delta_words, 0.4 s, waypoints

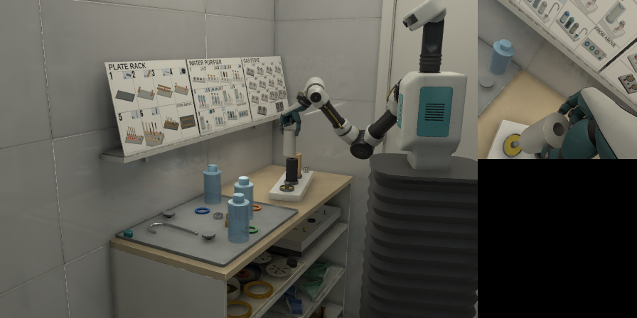R 218 355 1951, 0 100 0, -83 0 56, 32, tips 15 14 124, 15 77 125, 6 45 62, -10 43 56, -22 42 50. Base. Camera 654, 0 24 97, 100 0 0

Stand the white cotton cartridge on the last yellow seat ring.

R left 5 down 101 away 3 tipaway 1 ccw 3 close 16t501517497i502483497m500499501r500500500l501499501 B500500500
